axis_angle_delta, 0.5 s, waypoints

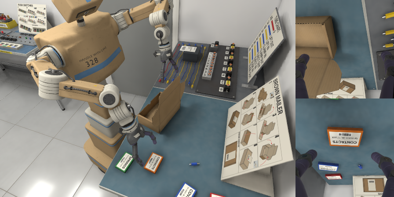R 606 -256 932, 43 5 -90, -13 99 0, 99, tips 0 -59 146, 0 57 146. L 454 176 1004, 30 -15 -94, 4 99 -15, 126, tips 0 74 146, 0 -74 147. Base. Camera 895 -563 1643, -47 55 -69, 81 59 -8

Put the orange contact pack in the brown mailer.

right position: 0.7 0.3 -0.5; rotation: 0.04 -1.00 -0.02 0.5; gripper: 9.9; thumb: 0.0 0.0 0.0; index: 0.0 0.1 0.0
left position: 0.0 0.0 0.0; rotation: -0.95 0.28 0.11 0.3; thumb: 0.0 0.1 0.0; index: 0.0 0.0 0.0
base: 0.0 0.0 0.0
